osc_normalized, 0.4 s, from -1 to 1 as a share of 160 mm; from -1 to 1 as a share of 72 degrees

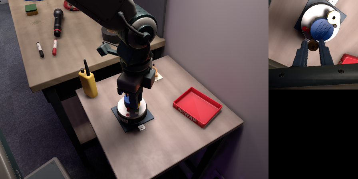R 506 -131 100, 0 0 -100, 90 43 0, 21. Base. Camera 281 -396 511, 44 53 -73, 75 -66 -2

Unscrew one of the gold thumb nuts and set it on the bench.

[-0.002, 0.000, 0.007, 0.000, 0.000, 0.656, 0.99, 0.000, 0.000, 0.000]
